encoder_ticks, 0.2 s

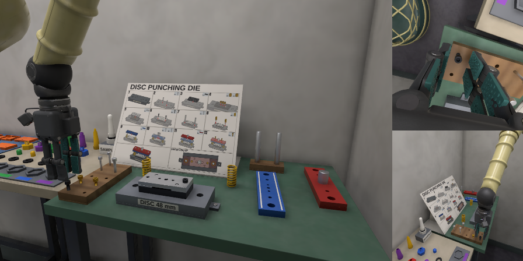R joints 145 16 34 129 -53 -40 -12, 543 -63 879, 0 0 -100, 98 -20 0, 31. Torso joints 521. Base. Camera 21 -428 1114, 97 8 -24, 8 -100 0
3695,2235,2430,3511,1450,1590,1911,31,521,0,0,2048

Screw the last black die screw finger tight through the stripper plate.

3694,2234,2428,3512,1449,1594,1913,31,521,0,0,2048
